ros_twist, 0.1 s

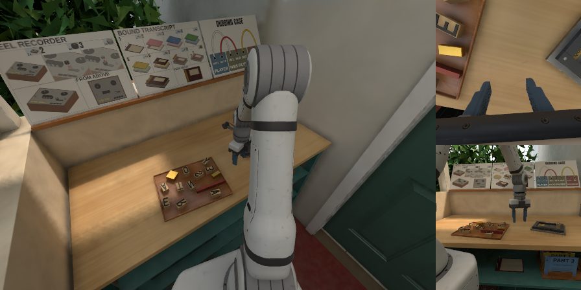R 511 -156 84, 1 0 -100, 54 -84 1, 54. Base. Camera 2 123 695, 69 -24 -68, -33 -94 0

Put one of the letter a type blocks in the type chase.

twist: {linear: {x: -0.152, y: 0.231, z: -0.001}, angular: {x: 0.01, y: 0.00, z: -0.90}}
gripper: {position: 0.054}
cmd_vel: {linear: {x: 0.000, y: 0.000}, angular: {z: 0.00}}
